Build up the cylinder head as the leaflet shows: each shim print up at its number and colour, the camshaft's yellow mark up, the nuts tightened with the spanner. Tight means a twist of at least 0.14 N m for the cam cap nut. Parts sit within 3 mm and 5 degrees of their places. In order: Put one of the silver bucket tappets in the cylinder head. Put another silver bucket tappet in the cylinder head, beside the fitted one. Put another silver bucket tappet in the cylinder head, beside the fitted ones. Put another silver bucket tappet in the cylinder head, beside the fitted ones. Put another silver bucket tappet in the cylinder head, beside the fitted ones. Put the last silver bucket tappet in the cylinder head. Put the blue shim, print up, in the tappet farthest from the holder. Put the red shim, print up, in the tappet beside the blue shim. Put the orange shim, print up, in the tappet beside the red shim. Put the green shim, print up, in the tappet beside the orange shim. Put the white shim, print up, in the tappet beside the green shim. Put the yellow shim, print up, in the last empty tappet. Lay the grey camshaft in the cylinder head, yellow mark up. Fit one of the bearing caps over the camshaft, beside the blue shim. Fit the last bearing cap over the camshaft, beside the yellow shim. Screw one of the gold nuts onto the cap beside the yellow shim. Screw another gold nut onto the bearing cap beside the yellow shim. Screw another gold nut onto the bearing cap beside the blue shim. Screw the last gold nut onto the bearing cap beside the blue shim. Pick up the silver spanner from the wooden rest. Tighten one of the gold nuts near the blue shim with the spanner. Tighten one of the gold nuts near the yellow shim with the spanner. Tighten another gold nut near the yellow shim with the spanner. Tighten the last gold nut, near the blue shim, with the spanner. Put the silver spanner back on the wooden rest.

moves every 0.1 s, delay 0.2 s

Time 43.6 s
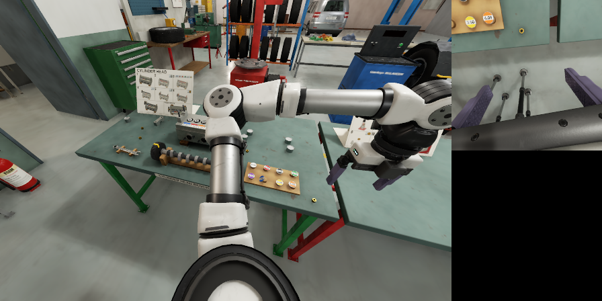C544 R588589307500600501599500485110e501545330

hold
R500498500
R500492500e500492500
R500484500e500483500
R500477500e500477500
R500472500e500475499
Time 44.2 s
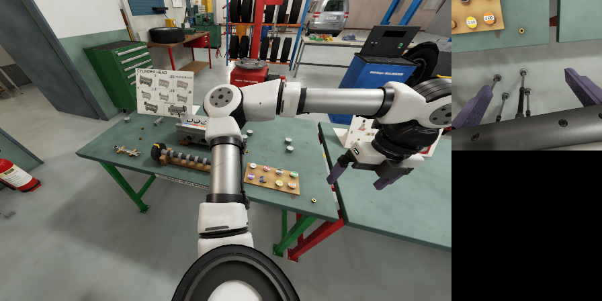C544 R588589307500600501599500485110e501545330

R500474500e500477499
R500478500e500479500
R500480500e500480500
R500480500e500480500
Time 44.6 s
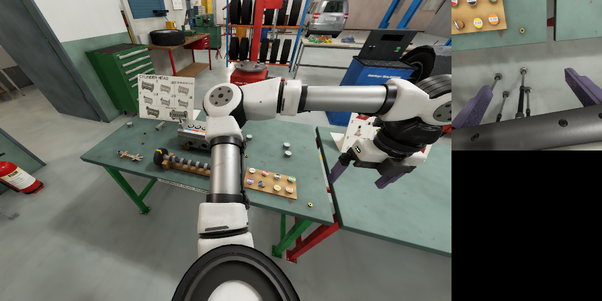C544 R588587307500600501599500485110e501544330

R500481500e500480500
R500480500e500480500
R500481500e500481500
R500486500e500483501
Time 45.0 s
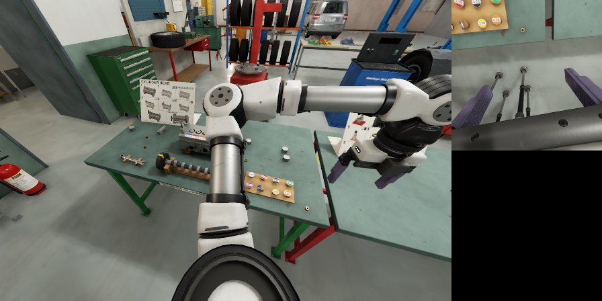C544 R588587307500600501599500485110e501545330

R500493500e500490502
Re500496501
hold
hold
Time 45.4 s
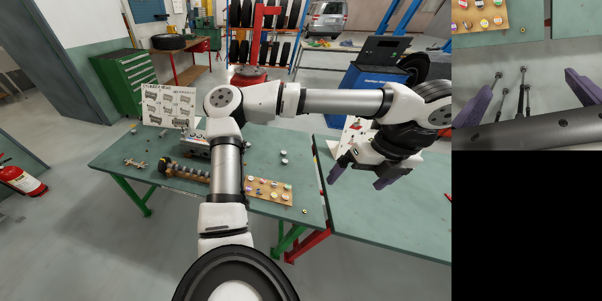C544 R588590307500600501599500485110e501546330

hold
hold
R500500500 B506505496
B517514488
B530523480
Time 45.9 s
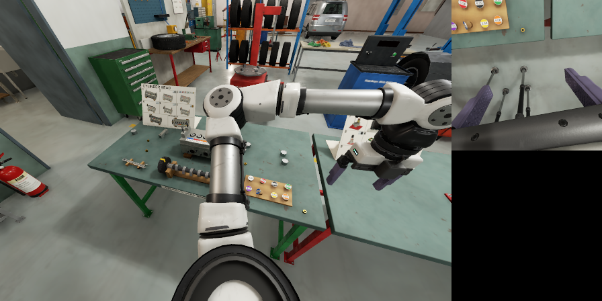C544 R588589307500600501599500485110e501545330

B539530474
B543534471
B543534470
B539531473
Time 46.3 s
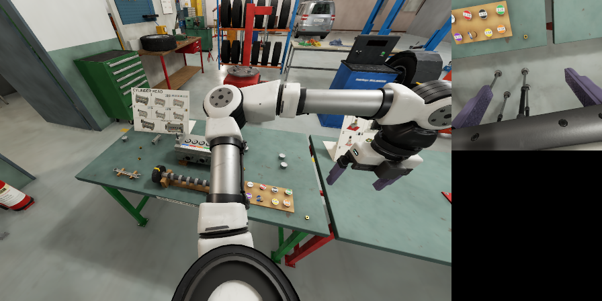C544 R588589307500600501599500485110e501545327

B532524479
B520516486
B508506494
hold
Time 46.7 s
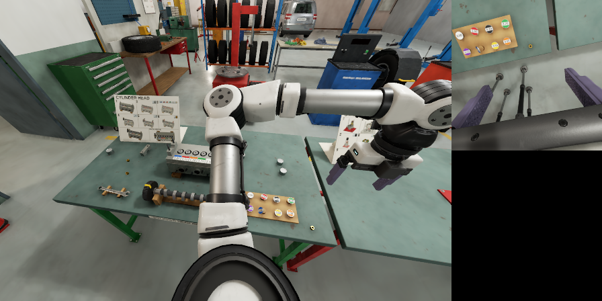C544 R588589307500600501599500485110e501545328

hold
hold
hold
hold
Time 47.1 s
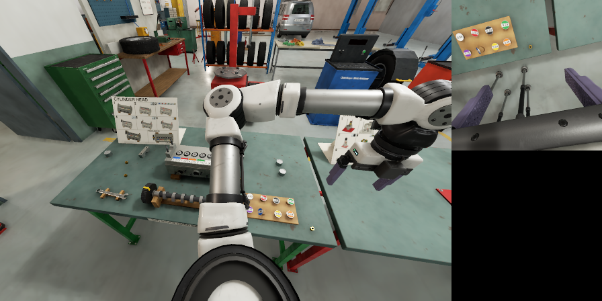C544 R588589307500600501599500485110e501545330

hold
R490500503500499500500
R478501507500497500500
R464501512500496500500
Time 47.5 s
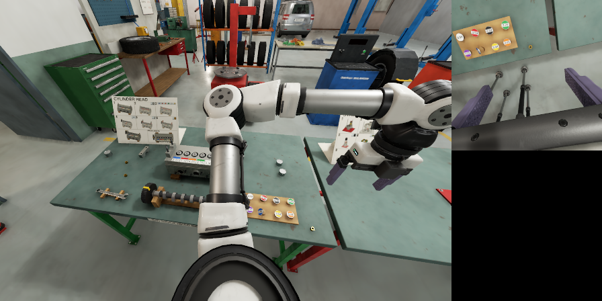C544 R587589307500600501599500486110e500545330

R456501514500495500500
R451501515499494500500
R450501516499494500500
R449501516500494501500
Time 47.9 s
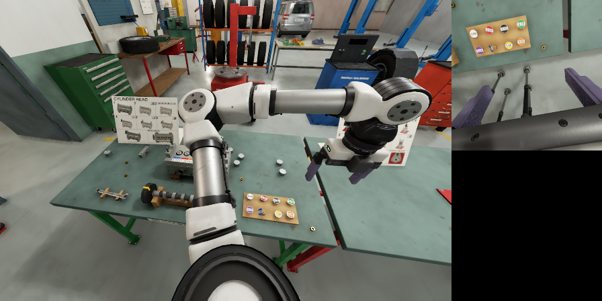C544 R572590312501600501600499492110e487547329

R449501516500494501500
R449501516500494500500e448503474
R448501517500494500500e449496467
R448501517500494501500e453500467
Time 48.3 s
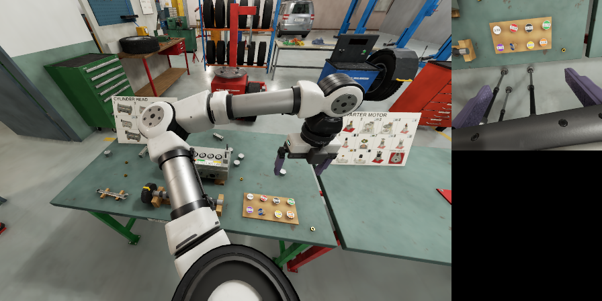C544 R549590320501600500600499502110e459552321

R449501516500494501500e457499464
R450501517500494500500e460496460
R449501516500494500500e465501462
R449501516500494500500e469507465
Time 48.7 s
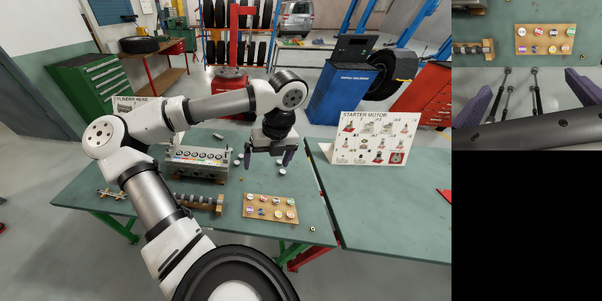C544 R530591326500600501600500509110e445552309

R449501517500493501500e473499462
R448501517500493501500e477497462
R449501516500494501500e480503468
R450502516500494500500e484500469
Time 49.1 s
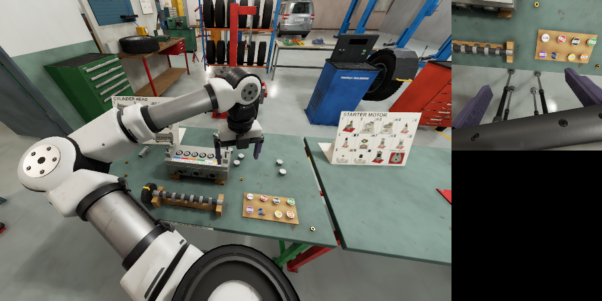C544 R506591334500600500598500520110e429552289

R453501516500494500500e489491469
R461501513500495501500e492494477
R472500509500497501500e495500487
R485501505
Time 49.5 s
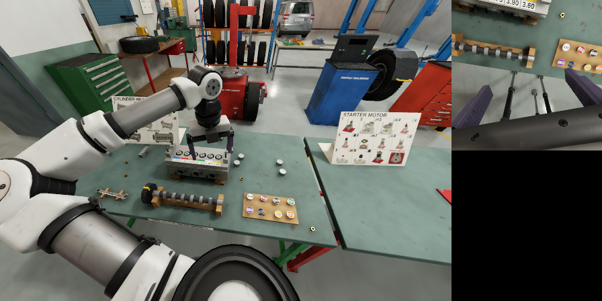C544 R488592340500600500596500527110e424552280

R494500502
hold
hold
hold
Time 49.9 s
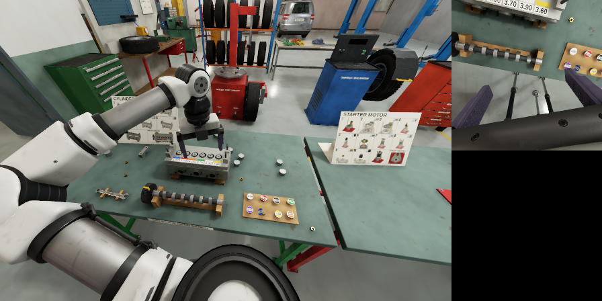C544 R482591342500600500596500528110e422552276

hold
R503496501500499500500
R507494502500497500460
R516499506500494500460
R526509510500491500460
R536520514500488500500
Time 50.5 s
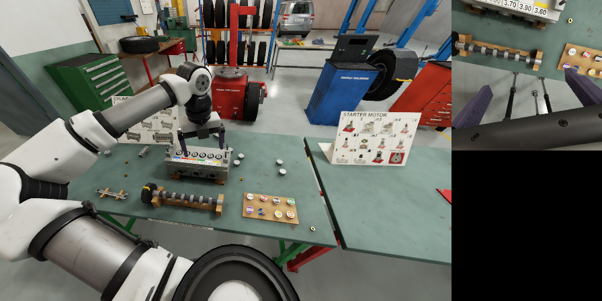C544 R484590342500600500595500530110e423551277

R542529516501486500500
R545533517501485500460
R545533517501485500472
R545533517500484500500
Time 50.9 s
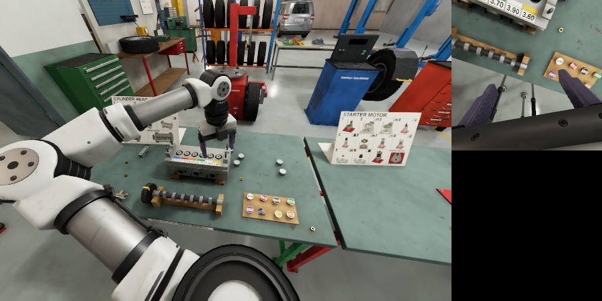C544 R498597347500600500589500545085e429549288

R545533517501484500500
R545533517501485500500
R545533518501485500500
R545533518501484500500
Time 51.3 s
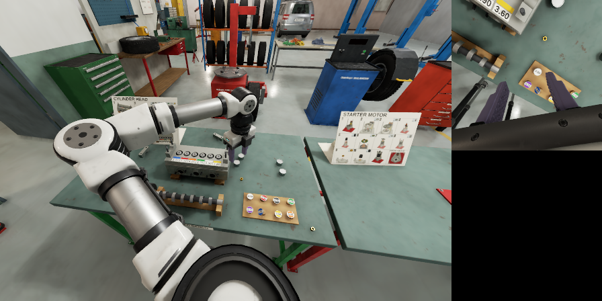C544 R516611354499600500577501564057e440551304

R545533517501484499500
R545533517501485499500
R545533518501485500500
R546533518501484500500
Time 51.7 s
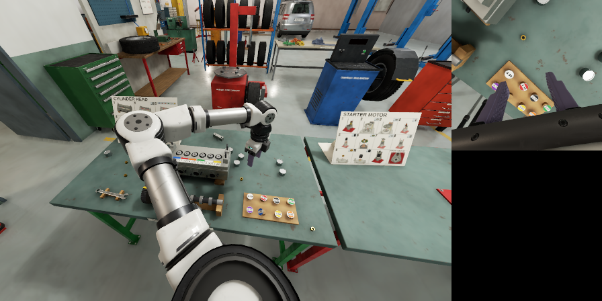C544 R538627362499600501558500581057e459557322

R546533517501484500500
R545533517501485500500
R545533517501485499500
R544533517501485499500
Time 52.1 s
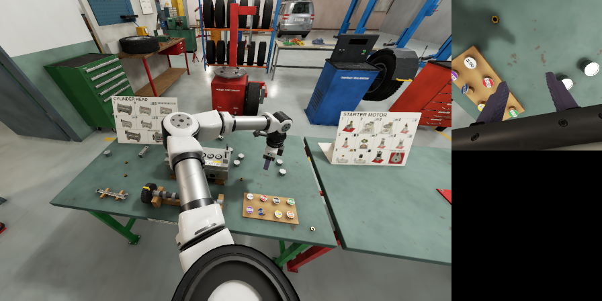C544 R557640369498600501539500592057e479565332

R540531516501486500500
R532525513501489500500
R522519509501492500500
R511511505
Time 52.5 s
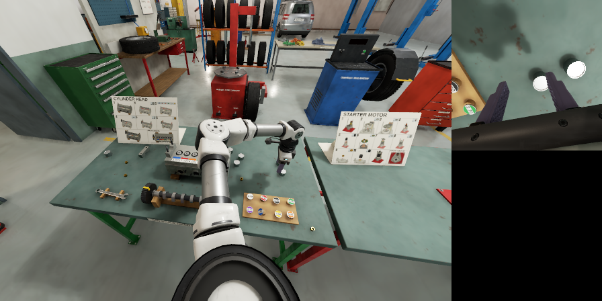C544 R572652374498600501521500598057e493572336

hold
R500500501500500499500
hold
R500501500500500500492
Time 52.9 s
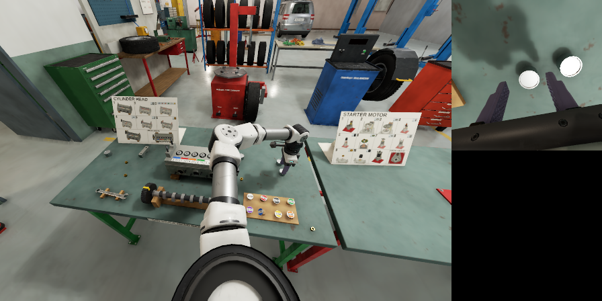C544 R578657377498600501514499599057e500576337

R502505500500500500500
R504509500500500499500
R505513501500500498500
R505514501
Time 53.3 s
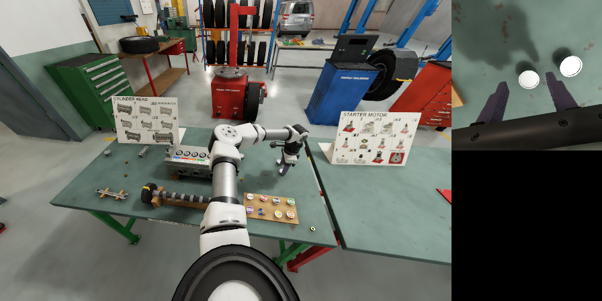C544 R579659377499600501514499599056e501577337

R503513500
R501510500
R500505500
hold
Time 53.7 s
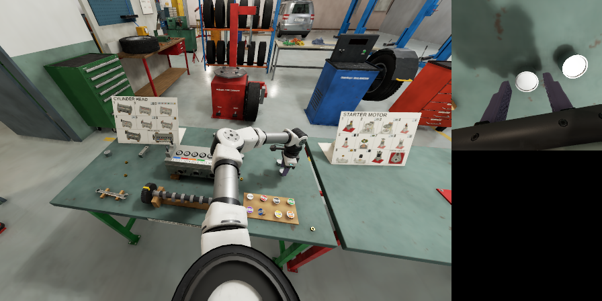C544 R580663377500600501514499599049e502580337

hold
hold
R500500501500500500460
R500500501500501500460
R500500500500501500460
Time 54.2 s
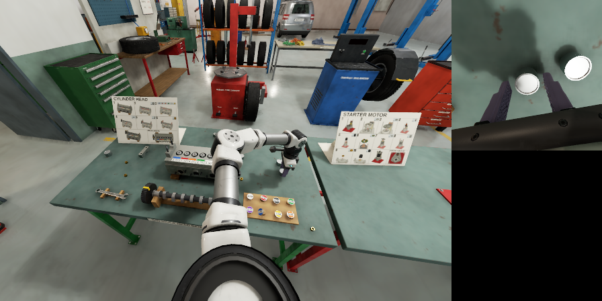C544 R580665377500600501514499599049e502581337

hold
hold
R500500500500499500463
hold
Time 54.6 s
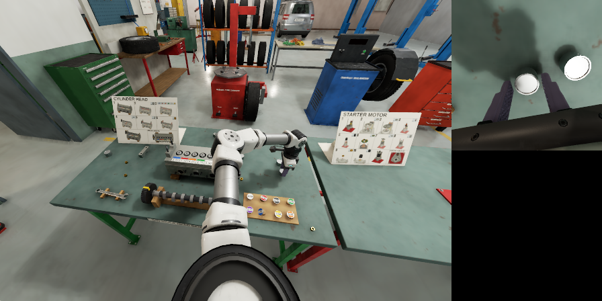C544 R580665377500600501515499599035e502581337

hold
R500496500
R500488500
R496479500
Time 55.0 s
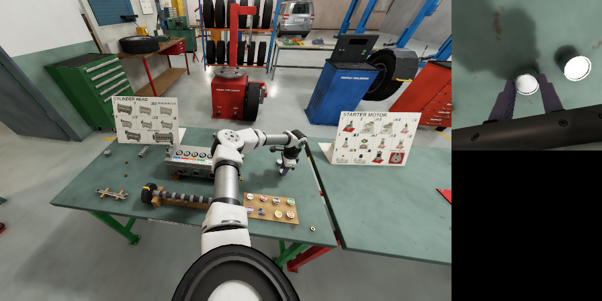C544 R580665377500600501514499599034e502581337

R489472500
R478468501
R466467502
R456468503
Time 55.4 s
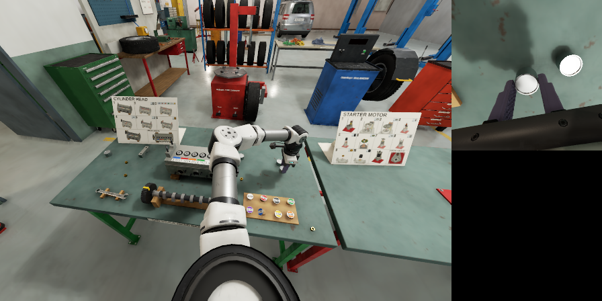C544 R578657377500600501514499599034e499576337

R451470502
R450471503
R449472503
R449472503500501500500
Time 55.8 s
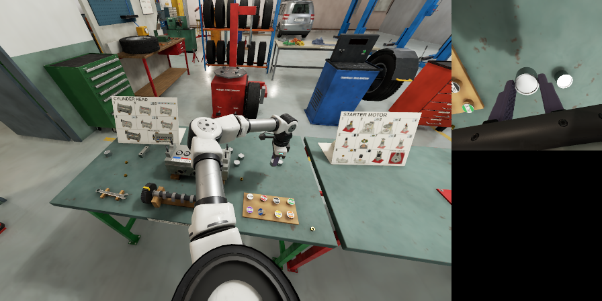C544 R562644378501600502514498599034e483568334

R449472502
R449471502
R449471503
R450471503
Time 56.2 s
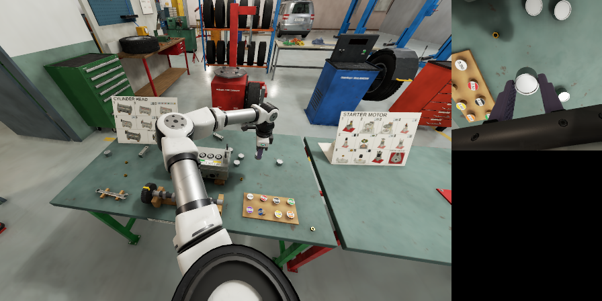C544 R541632380501600502515498599034e466560326

R449472503
R449475503
R448481503
R451495503
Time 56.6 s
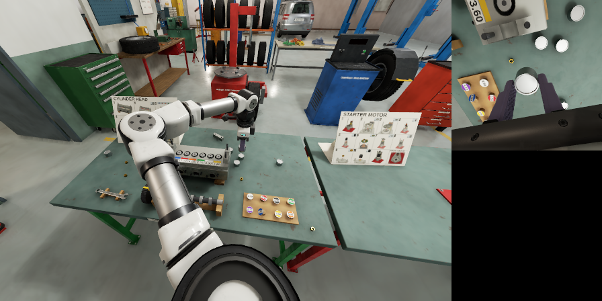C544 R519620381501600502515498599034e453555317

R457512503
R466527502
R477535502
R487533501
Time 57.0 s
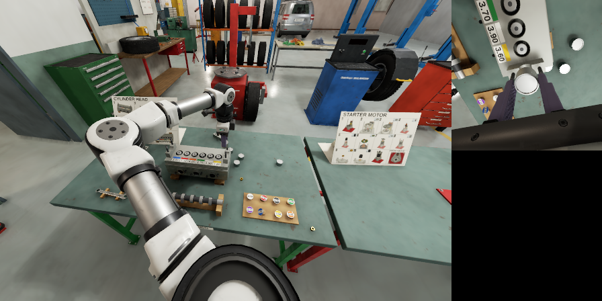C544 R499618382501600501515498599034e443554309

R494524500
R498514500
hold
hold
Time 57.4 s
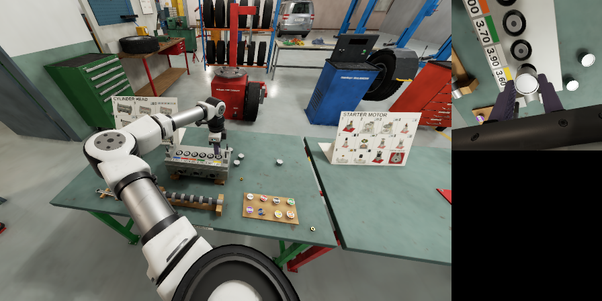C544 R492630383501600501515499599034e440561308

hold
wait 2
R502504499
R503507499499499501500
R503507500
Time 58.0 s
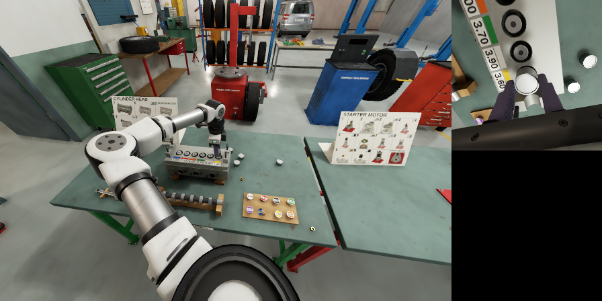C544 R492632383500600502515498599034e440562308

R501505500
R500505500
R500506500
R500508500
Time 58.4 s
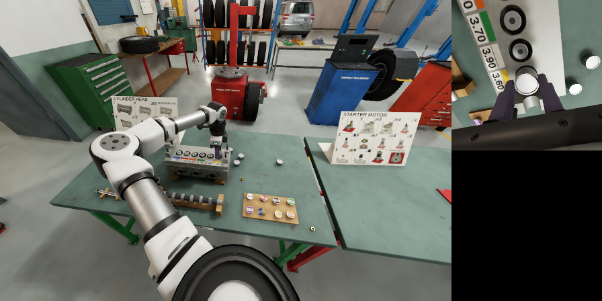C544 R493634383499600501514500599034e440563309

R500509500
R500509500
R500507500
R500504500
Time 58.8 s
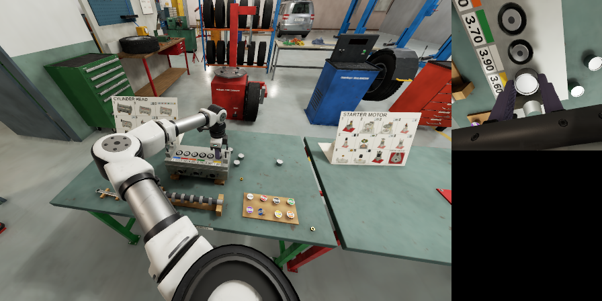C544 R493638383500600501514499599034e440564309

hold
hold
R500502500500500500516
hold
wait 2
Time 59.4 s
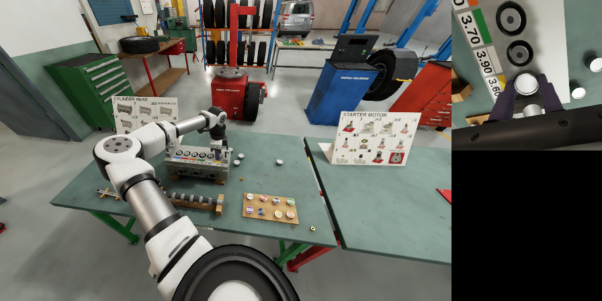C544 R493639383500600501514499599034e440565310

hold
R500500500
hold
hold
